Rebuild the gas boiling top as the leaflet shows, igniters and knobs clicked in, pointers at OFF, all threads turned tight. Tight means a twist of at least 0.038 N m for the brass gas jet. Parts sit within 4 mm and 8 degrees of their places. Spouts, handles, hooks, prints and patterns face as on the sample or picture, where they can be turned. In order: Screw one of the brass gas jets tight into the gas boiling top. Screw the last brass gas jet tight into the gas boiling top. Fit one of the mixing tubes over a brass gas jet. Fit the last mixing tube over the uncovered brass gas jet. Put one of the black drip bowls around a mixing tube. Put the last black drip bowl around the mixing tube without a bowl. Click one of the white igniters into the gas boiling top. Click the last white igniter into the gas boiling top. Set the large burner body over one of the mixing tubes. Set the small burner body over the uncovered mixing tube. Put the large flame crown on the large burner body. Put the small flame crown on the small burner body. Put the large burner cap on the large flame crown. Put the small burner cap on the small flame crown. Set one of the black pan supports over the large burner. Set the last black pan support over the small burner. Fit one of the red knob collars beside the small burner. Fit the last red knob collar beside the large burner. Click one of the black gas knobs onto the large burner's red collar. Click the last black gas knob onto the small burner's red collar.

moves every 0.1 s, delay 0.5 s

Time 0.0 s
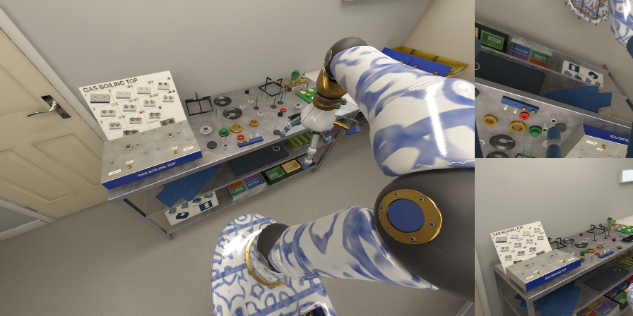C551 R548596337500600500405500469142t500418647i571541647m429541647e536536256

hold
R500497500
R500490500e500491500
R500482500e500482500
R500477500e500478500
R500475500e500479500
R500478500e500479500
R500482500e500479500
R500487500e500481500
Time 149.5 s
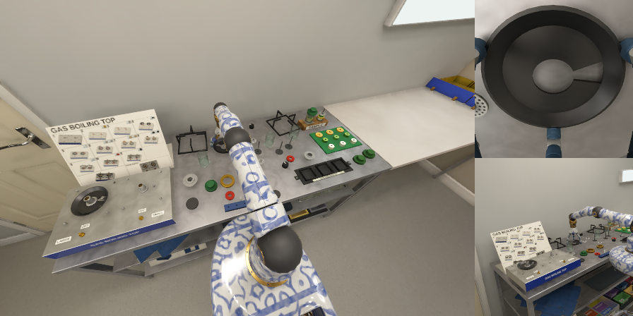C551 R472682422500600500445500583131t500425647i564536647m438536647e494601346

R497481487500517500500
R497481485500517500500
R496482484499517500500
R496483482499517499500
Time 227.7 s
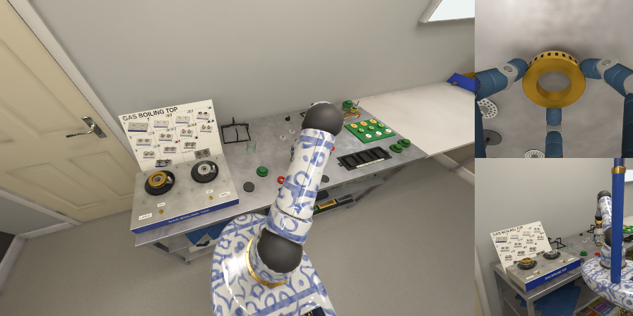C551 R577677389500600501402500519057t500463646i532519646m469518646e547566328

R451485488e474486486
R451486488499500500500
R451487488
R452488488
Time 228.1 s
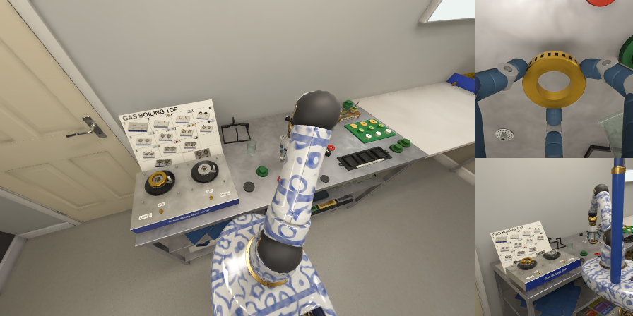C551 R556666384500600501402500519057t500463646i532519646m469518646e536555321

R451488489
R450488488
R451488488
R451489488
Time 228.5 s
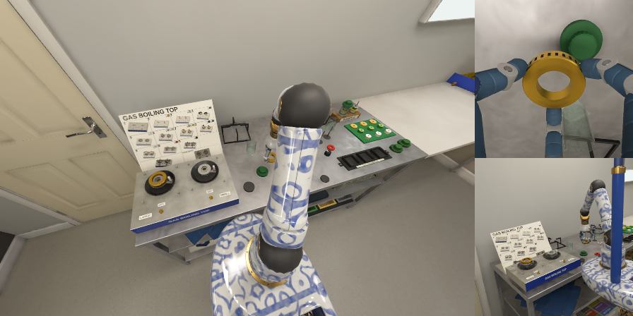C551 R534659379500600501402500519057t500463646i532519646m469518646e525548314

R451489488500501501500
R451490488
R450490488
R450492488
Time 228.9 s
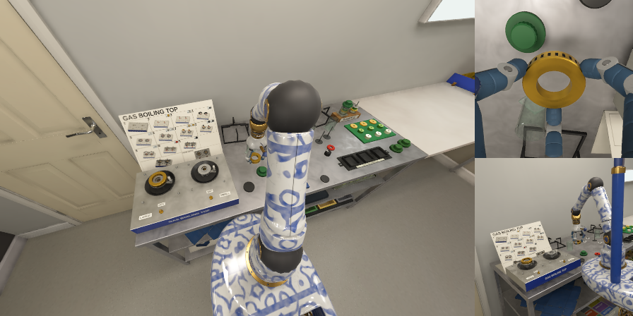C551 R512654373501600501402500519057t500463646i532519646m469518646e517544307

R450494488
R450495488
R453499488
R457505490
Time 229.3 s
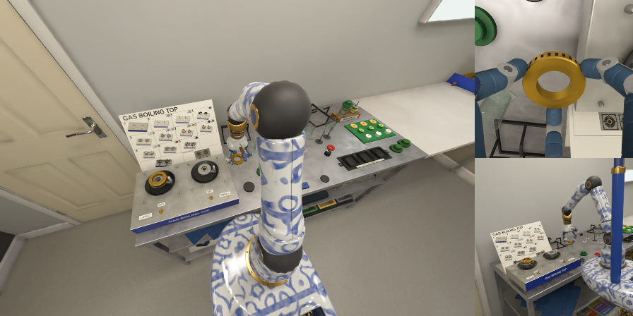C551 R493650369500600501402500520057t500463646i532519646m469518646e511542303

R467510493i487491496m512492496
R482513496
R494510498
hold
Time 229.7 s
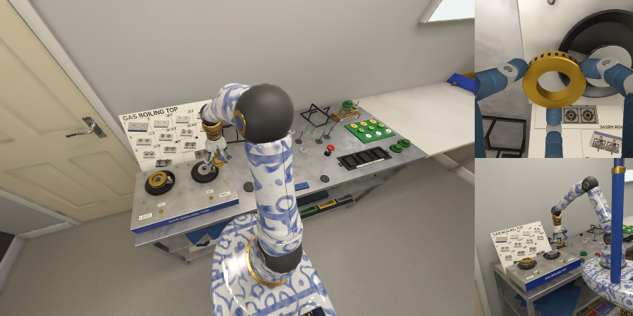C551 R468647362500600500402500520057t500463646i532519646m469518646e504543302

hold
hold
R500503501
R500507501
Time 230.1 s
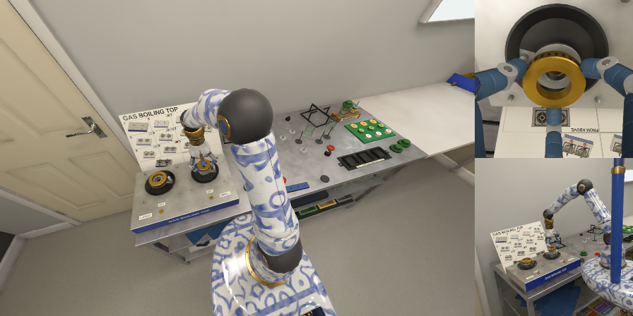C551 R454651359500600500402500520057t500463646i532518646m469518646e497546305

R500508501499500500500
R500507500
hold
R501500500
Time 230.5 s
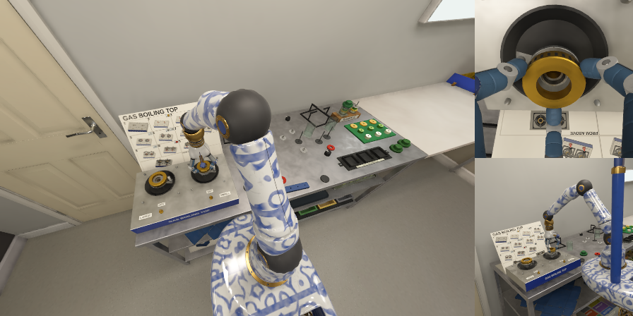C551 R453653359500600500402500520057t500463646i532518646m469518646e497546305

hold
hold
Rt500509498i490494497m509493497
Rt500503499i497498499m503498499
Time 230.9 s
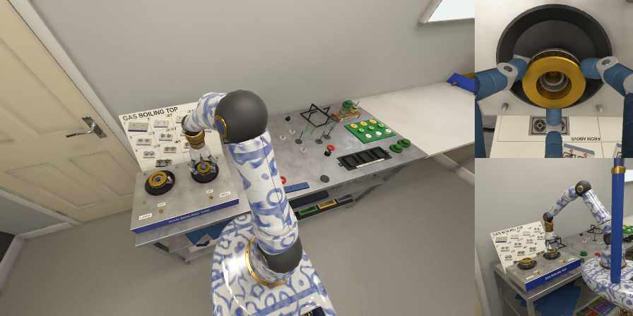C551 R453656359500600499402500520057t500463646i532518646m469518646e496548307

Rt500499500i501500500m499500500
Rt500499500i501500500m499501500
Rt500498500i501501500m499501500
R500498500t500498500i502501500m498501500
R500491500t500495500i505503500m495503500
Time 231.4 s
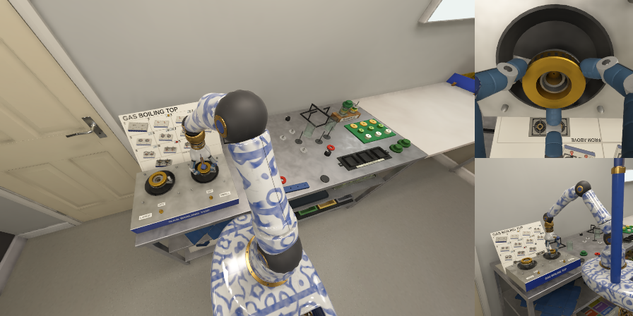C551 R453656359500600499402500520058t500463646i532518646m469518646e496548307

R504484499m495503500
R519481496500499500500
R534483493
R545491490500498500500
R550500490500497500500
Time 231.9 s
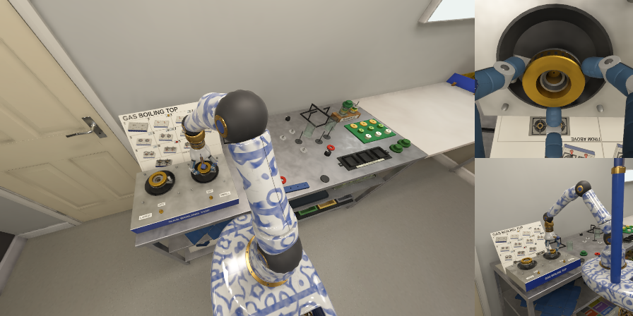C551 R453656359500600499402500520064t500459646i534520646m466519646e496548307

R551507490500497500500
R550512490500497499500
R549516490500497499500
R547521491
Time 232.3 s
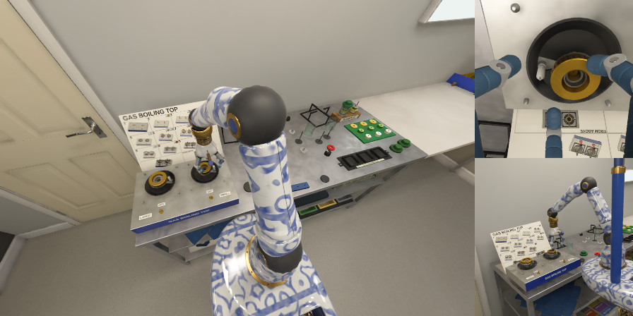C551 R464648357499600500402499518072t500456646i538522646m462522646e501543301

R544527491499498499500
R538532492499498499500
R529537494500498499500
R520538496
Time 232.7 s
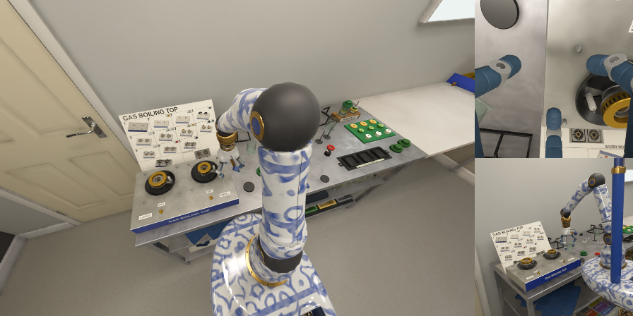C551 R486652353499600501401499514072t500456646i538522646m462522646e511539294

R511530498
R504520499
R500510499
hold
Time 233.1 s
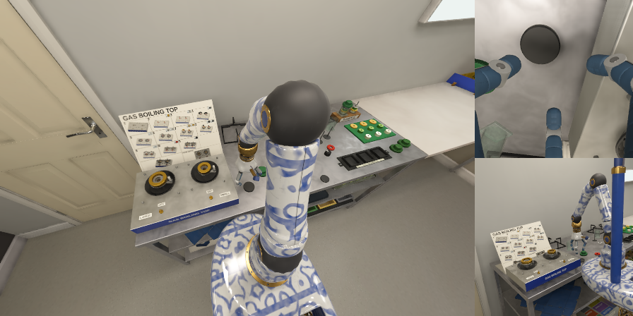C551 R504665349499600500401499511072t500456646i538522646m462522646e515539297

hold
hold
R500505501t500502500i498499500m502499500
R501511501t500506499i493496499m507496499
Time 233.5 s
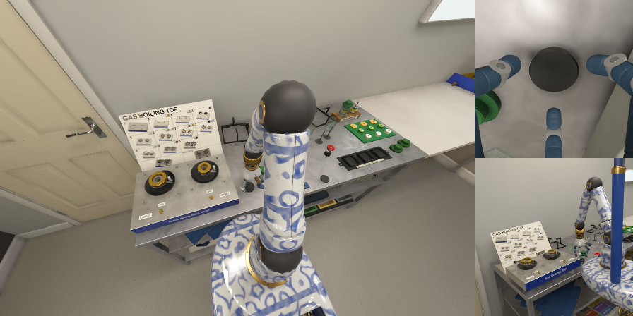C551 R509677348500600500401500510072t500456646i538522646m462522646e515544307

R501513501t500502500i498499500m502499500
R500511500i501501501m499501501
R500506500t500498501
R500502500
hold
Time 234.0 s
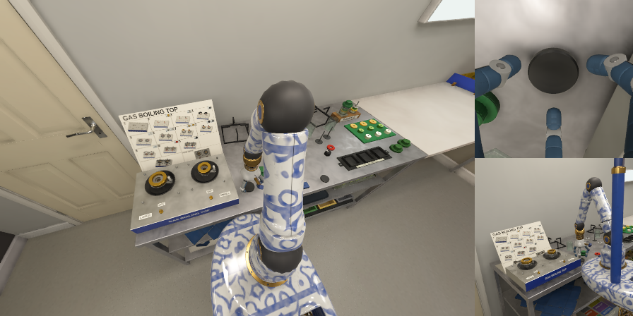C551 R508678349500600500401500510072t500456646i538522646m462522646e515545309

hold
Rt500505500i495497500m505497500
hold
Rt500505500i495497500m505497500
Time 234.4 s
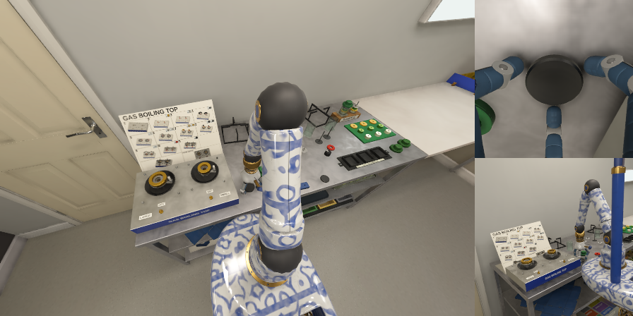C551 R509683349500600500401500510068t500458646i536521647m464521647e515547313

Rt500506500i495497500m505497500
Rt500506500i495497500m505497500
Rt500501499i498499499m502499499
Rt500505498i493496497m507496497
Rt500509497i488493496m513492496
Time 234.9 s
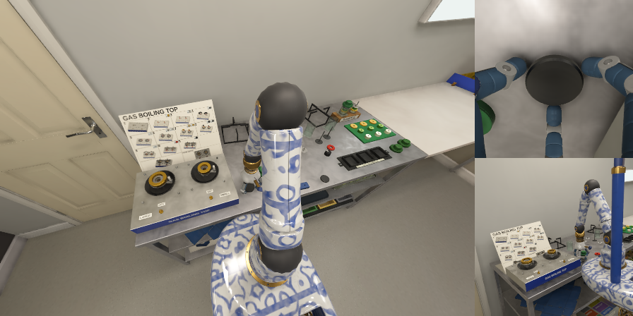C551 R508683349500600500401500510062t500461647i534520647m466520647e514547313

Rt500512497i485491495m515491495
hold
R500495500
R500488500
R498477500
R495465499500502501500
R488457499500504501500
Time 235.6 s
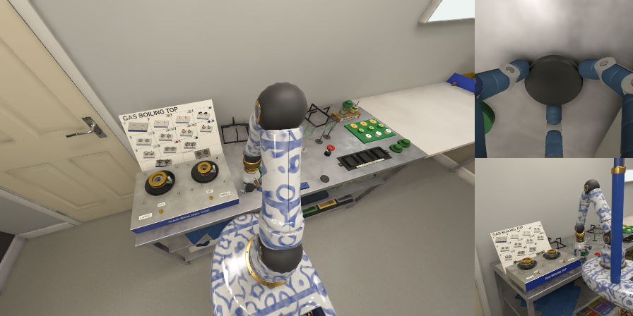C551 R508683349500600500401500510054t500465646i530518646m470517647e514547313

R480455499500505500500
R471459499500507500500
R464465499500509500500
R459471499500510500500
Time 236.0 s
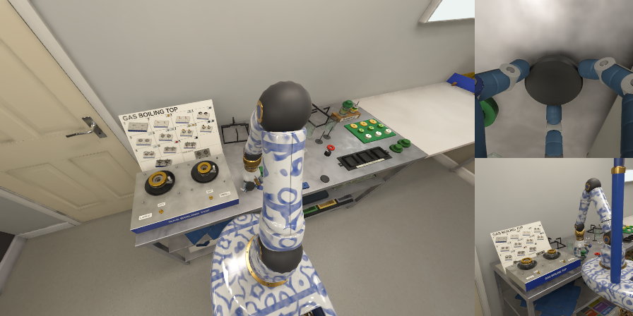C551 R508678349500600500401500510054t500465646i530517646m470517647e515545308

R455476498500510500500
R453482498499511501500
R451486497499511501500
R451489498500512500500
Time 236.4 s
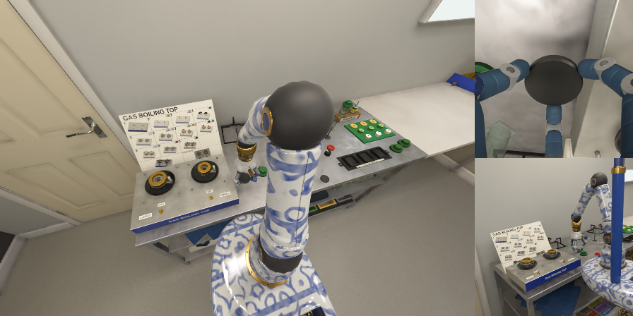C551 R500659348499600501402499518054t500465647i530517646m470517647e515538293

R450491498500512501500
R450494497500511501500
R450496498500511501500
R450497498500512501500e474510509
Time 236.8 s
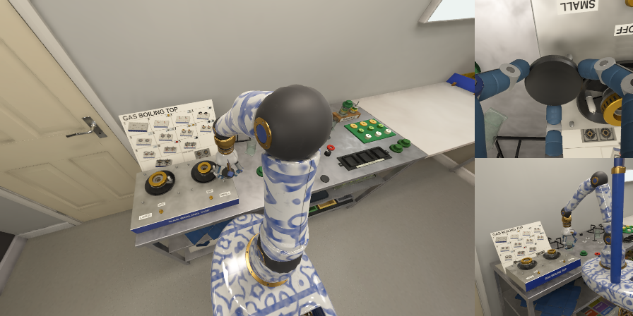C551 R480649347500600500406500534054t500465647i530517646m470517647e511537289

R450498497500512501500
R449500497501512501500
R450501498501512501500
R450501498500512501500
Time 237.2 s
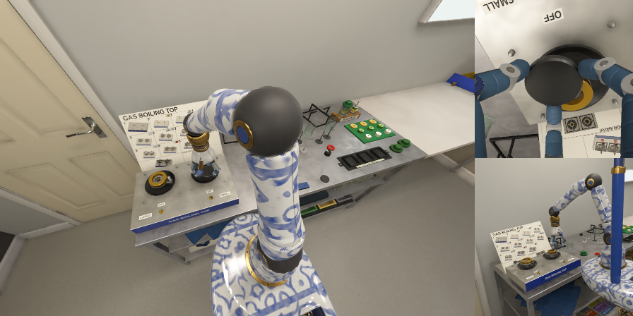C551 R458645346500600500413500550054t500465646i530517646m470517647e503540293

R450502498500512501500
R452504498500511501500
R456506498500511501500
R467508498501509501500
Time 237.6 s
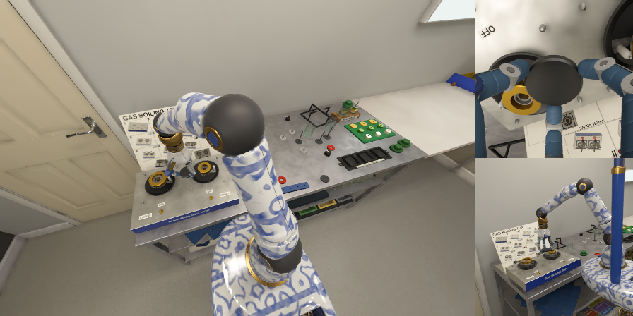C551 R435644345500600500424500565054t500465647i530517646m470517647e491545298

R481510499501505501500
R492507500500503501500
R498502501
hold
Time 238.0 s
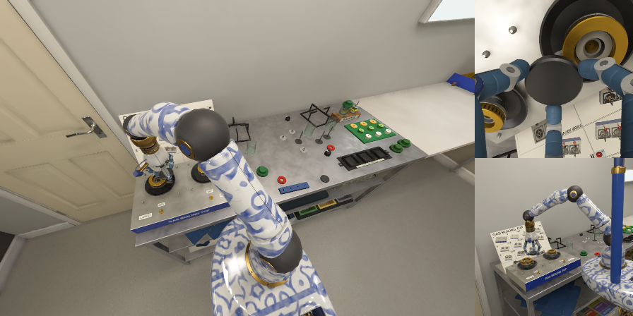C551 R413646344500600500437500578054t500465647i530517646m470517647e477555302

hold
R500503500
R500507500500499499500
R500507500
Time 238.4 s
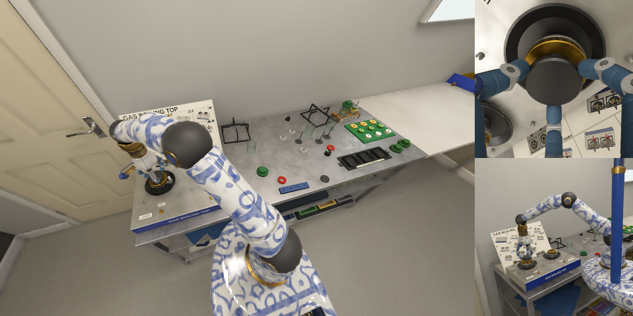C551 R403650343499600500445500584054t500465647i530517646m470517647e469561303

R500506500
R501504500
R501502500
hold
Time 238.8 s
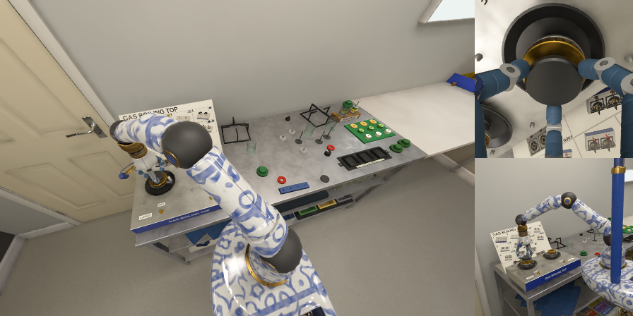C551 R403651343499600500445500584054t500465647i530517646m470517647e469562303

hold
Rt500506498i493496498m507495498
Rt500501500i499500500m500500501
Rt500499500i501500500m499501500
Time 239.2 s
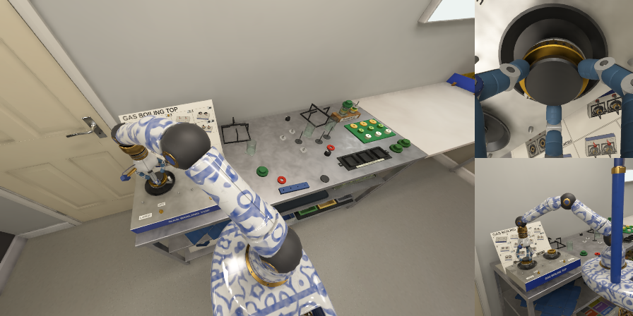C551 R402653343500600500445500583053t500465647i530517646m470517646e468563304

Rt500499500i501501500m498501500
Rt500498500i502501500m497501500
R500500500t500498500i503502500m497502500
R501493500t500494499i507504500m493504500
R505484500t500496499
R518477501t500497500i503502500m496502500
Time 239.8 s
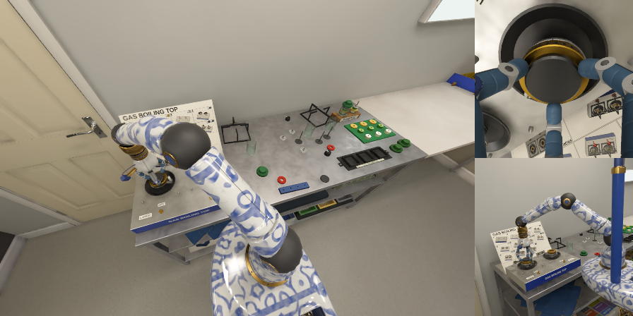C551 R403653343499600500445500583055t500463647i531518646m470518647e468563304

R532474503
R543480504
R550489504
R553495505
R554499505
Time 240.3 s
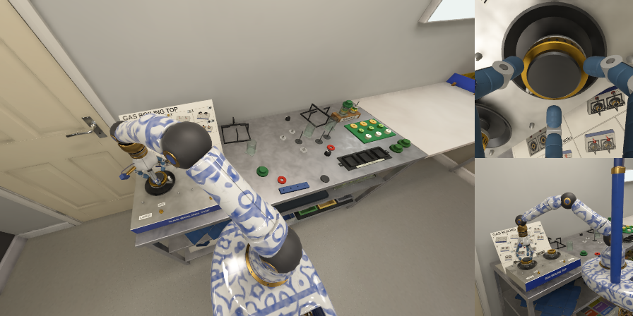C551 R403651343500600500445500583066t500459646i535520646m465520646e470561303

R554502504
R554504504
R554506505
R553507505
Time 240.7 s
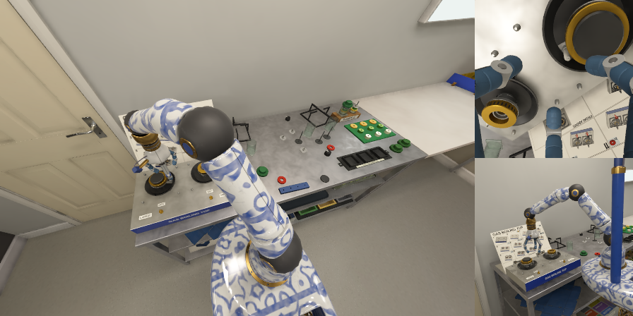C551 R421642345499600500445499583070t500457647i537521646m463521646e482550299

R552508505
R552508505
R553508505
R553509504
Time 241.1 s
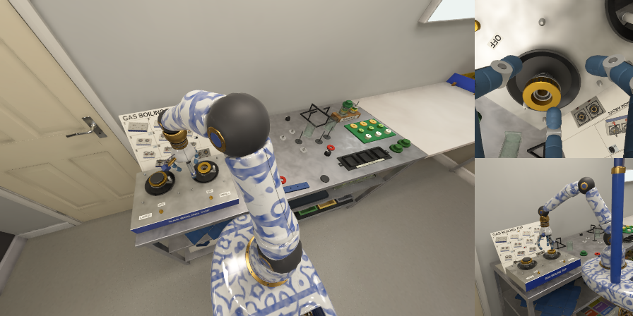C551 R445642347499600500445499583070t500457647i537521646m463521646e496542295

R552509504
R552509505
R553508505
R553508505
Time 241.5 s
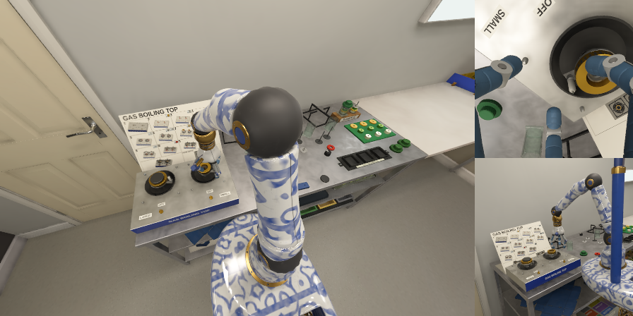C551 R468646349499600500445499583070t500457647i537521646m463521646e505539292

R552509504500499499500
R552509505
R553509505
R553509505
